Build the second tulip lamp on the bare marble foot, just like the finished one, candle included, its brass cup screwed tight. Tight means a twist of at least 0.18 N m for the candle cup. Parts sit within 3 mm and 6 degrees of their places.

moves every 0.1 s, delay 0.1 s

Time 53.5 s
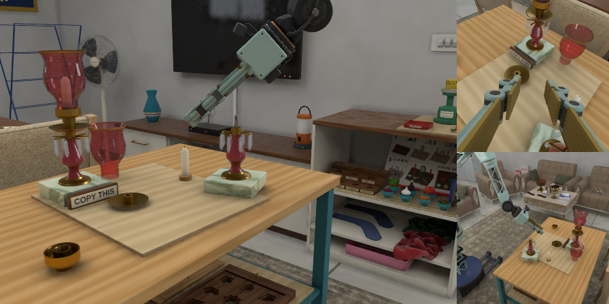C515 R479542497427568507510500600046e583376471

R470540487501498504500
R471541488
R473540489500499503500
R473536490500499503500
R476532493500499502500
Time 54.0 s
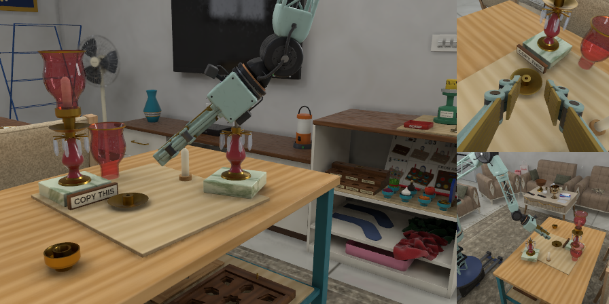C515 R462563490424565504506500600046e567399469

R479527495501499502500
R484520497
R487515499
R493508500
hold
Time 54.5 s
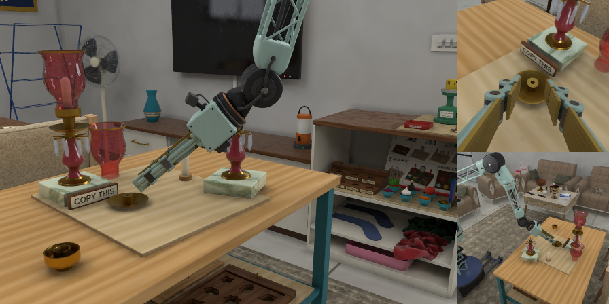C515 R451576487423563504504500600046e558414468

hold
hold
hold
hold
R493506500
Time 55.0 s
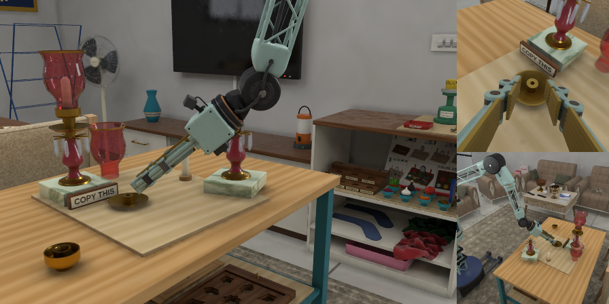C515 R451577488422563504505500600046e558414468

R486512501
R484514501
R486511501
R488508500
R491507500
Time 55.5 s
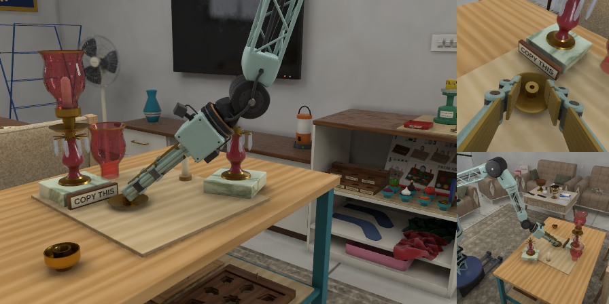C515 R444583488423563504505500600046e555422468

R496503500
R499501500
hold
R500500499500500500469
hold
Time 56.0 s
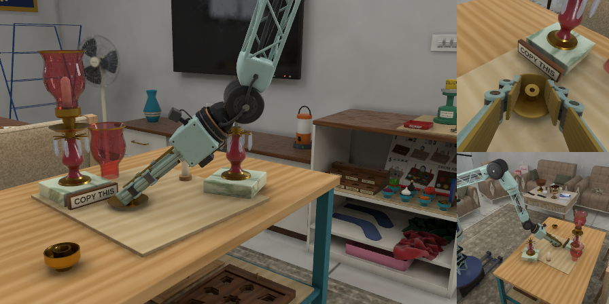C515 R442584488422563504505500600046e554424468

R500500500
hold
hold
hold
hold
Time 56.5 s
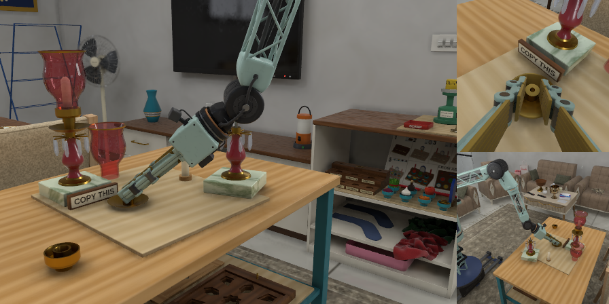C515 R442584488422563504505500600025e554424467

hold
R500492500
R502483501
R507475503
R512470506
R520467509
